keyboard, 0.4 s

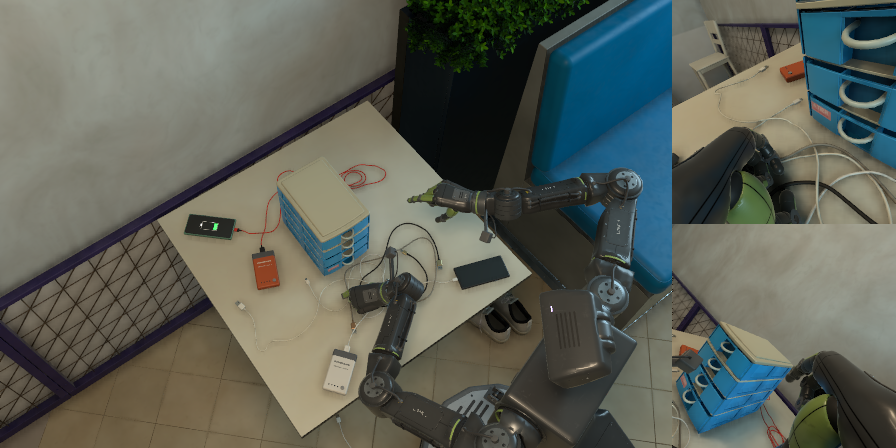R 201 1579 963, -56 81 18, -77 -59 26, 58, tips 15 -3 124, 15 97 125, 6 43 74, -10 40 66, -21 39 60. L 25 1813 828, -10 92 38, 97 1 22, 9, tips 18 -30 106, 18 -64 107, 6 -43 75, -10 -40 66, -21 -39 60. Base. Camera 1812, -2 86 50, 100 2 0

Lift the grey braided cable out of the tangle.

L> f4
